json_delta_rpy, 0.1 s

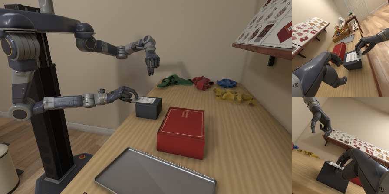R 463 37 79, 82 34 -47, 50 0 87, 12, tips 15 34 125, 24 62 125, 6 60 125, -10 41 66, -22 39 60. L 505 192 188, 10 -24 -97, -37 89 -26, 43, tips 15 -18 124, 24 -76 125, 6 -76 125, -10 -40 66, -22 -39 60. Base. Camera 749 -715 378, -27 90 -34, 96 28 -1

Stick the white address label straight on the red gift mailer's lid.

{"right": {"grip": 0.04, "thumb": {"thumb_x": 0.0, "thumb_y": 2.0, "thumb_z": 0.0}, "index": {"index_x": 0.0, "index_y": -1.7, "index_z": 0.0}, "middle": {"middle_x": 0.0, "middle_y": -1.5, "middle_z": 0.1}}, "left": {"grip": 0.44}}
